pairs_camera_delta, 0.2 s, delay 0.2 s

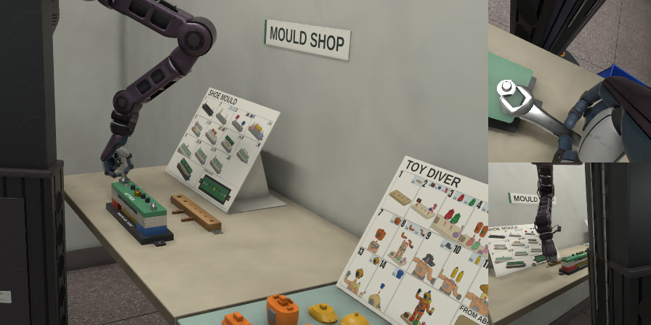R -329 36 1780, 38 88 28, -91 41 -5, 4, tips 14 25 92, 16 45 91, 6 38 53, -8 36 47, -17 33 44. Base. Camera 594, 4 -96 -27

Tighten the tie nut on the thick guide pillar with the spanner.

position x=+1 y=-3 z=+3 rotation rx=+0.0 ry=+0.0 rz=+0.0 grip=-4 thumb thumb_x=+1 thumb_y=+6 thumb_z=-4 index index_x=+0 index_y=-4 index_z=-2 middle middle_x=+0 middle_y=+0 middle_z=+0 ring ring_x=+0 ring_y=-1 ring_z=+0 little little_x=+0 little_y=+1 little_z=+0 | base forward=+0 left=+0 turn_left=+0.0
